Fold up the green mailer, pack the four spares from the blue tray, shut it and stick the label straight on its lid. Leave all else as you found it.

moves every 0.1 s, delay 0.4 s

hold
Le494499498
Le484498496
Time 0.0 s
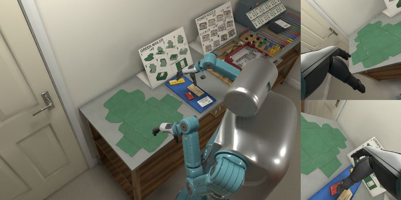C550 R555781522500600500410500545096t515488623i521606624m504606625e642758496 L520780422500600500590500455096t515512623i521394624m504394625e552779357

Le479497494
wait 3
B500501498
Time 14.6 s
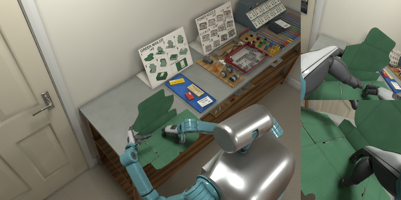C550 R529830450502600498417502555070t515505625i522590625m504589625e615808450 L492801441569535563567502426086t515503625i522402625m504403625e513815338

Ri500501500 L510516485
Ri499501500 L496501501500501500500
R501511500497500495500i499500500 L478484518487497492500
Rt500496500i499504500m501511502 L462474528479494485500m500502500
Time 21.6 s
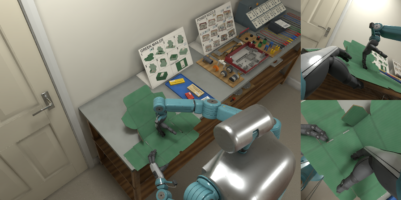C550 R526820451564565458446576536096t515488623i521604625m504605625e581768459 L515828421534519592585535461085t514504624i521404625m504404625e554817307

Rm501527491e499504497 L485492512498495495500t507495501
L485495513498496496500t508493501
R506515495495499495500i501503499m501526492 L485496514499496497500t508492502
R507515494496499497500m501525492 L487498512t508492502
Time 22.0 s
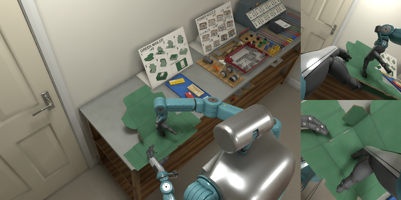C550 R527819451563566459446575537096t515488623i521606624m504607625e582766461 L512820425529520594592521467089t510507623i521404625m504404625e527813302

R509516493499499501500i502502499 L490499509499498499500t507493502
R512518492503499507500m502524493 L494500506t506492502
R514521491507499513500i502501500 L496500504500499500500t504492501
R516523491510500517500t500502500i501498501m502510498 Lt503492501
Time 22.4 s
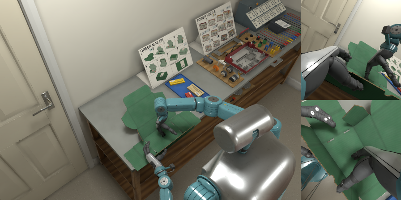C550 R527819451563566459445575538096t515488623i520607624m503608624e583766462 L506817430525520595594516471088t514506623i521404625m504404625e520813307

R515525492512500520500t500502501i500496502m502508499e538517519 L497501502t502492501
R513526493512499520500i499495502m501507500e535516514 L496502500499501500500t501493501
R509521494506499512500i499497501 L491505489495507502500
R506517496500499503500 L485508478491513505500t499493501
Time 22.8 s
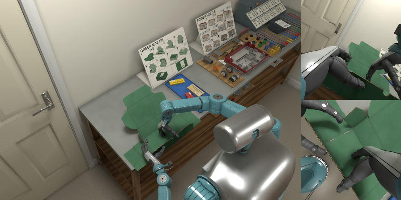C550 R529822449547583470432556546096t515488623i522609623m503607624e596770472 L505817432525520595595516472085t518504624i521404625m504404625e518813308

Rm501508501 L476509475489517511500t498494501
L471506481489519516500t497495501
Rm502507501 L473500499492517519500t497497500
L480495518495515520500t497499500
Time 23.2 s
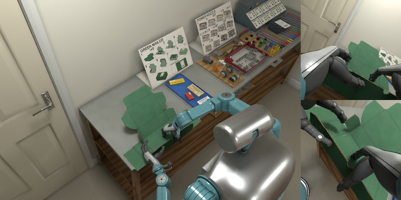C550 R532827448521597487419525554096t515490624i521604625m504606624e607774476 L504818428531525592592516465083t519502625i521404625m504404625e509806303

L492492532498515517500t497500500
Rm502507501 L503492537500516513500t497500500
Rm502507501 L516495537500517508500
L525498534499517505500m500499500
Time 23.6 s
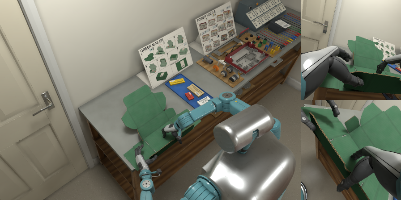C550 R532827448520597487419523554096t515490624i521603625m503605625e607774476 L495820423544545578575529441081t517499625i521404625m504404625e491791303

Rm502506501 L531502526497515502500t500499500
Rm503506501 L533505515495513500500t502499500
L528506505495509499500t502501500
Rt500501500 L520506499496505499500t503502500
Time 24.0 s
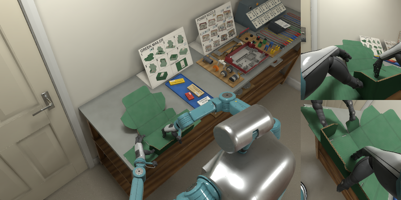C550 R531827448520597487419523554096t515490624i521603625m503605625e607774476 L499817437552554566553540425083t513502625i521404625m504404625e482787320

L511504497
Lt504505499
L503502500499500499500t505507499
Rt499503501 Lt506509499
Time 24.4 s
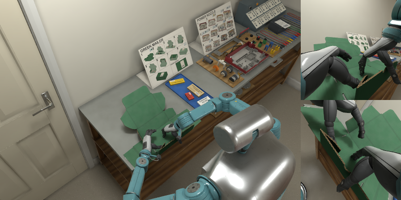C550 R531827448519597487419523554096t515489623i521603625m504605625e607774476 L512819442562557554540536416082t513500625i521404625m504403625e478782328

Rt499504501m503505502 Lt506510499
Lt507511499
Rt499505501 L493502497501497498500t508512498
Rt499505501 L476502492502491496500t508513498
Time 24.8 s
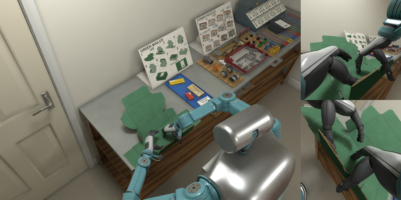C550 R532827448519597488419523554096t516488623i521603625m504605625e607774476 L513819441562558552539534415078t512497625i521404625m504403625e478781328

Rt498506501m503505501 L460501485502487495500t507513498
L453500479501487496500t503509498
L457498473495492496500t501504499
Rt499502500 L465495467486500494500t497496501
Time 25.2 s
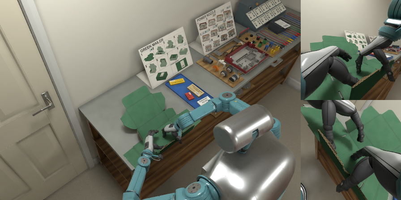C550 R532827448519597488419522554096t516489623i521603625m504605626e607774476 L511819441562557554542535416082t516500625i521404625m504403625e479783325

L472492462479506492500t495493501e480442485
Rm503504500 L477493460475509490500t495493501e487449488
L482496463474509490500t497495501e492463493
L486496472477508492500e495477499
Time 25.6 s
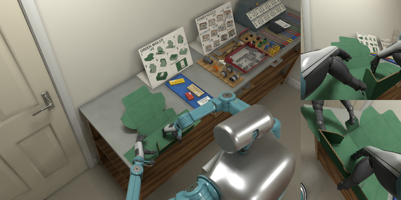C550 R531826448519597488419523554095t515494624i521603625m504605626e607774476 L494818431557555560555529421093t520511623i521404625m504403625e478776314

L491498482484506495500
L496499492492504498500
hold
hold
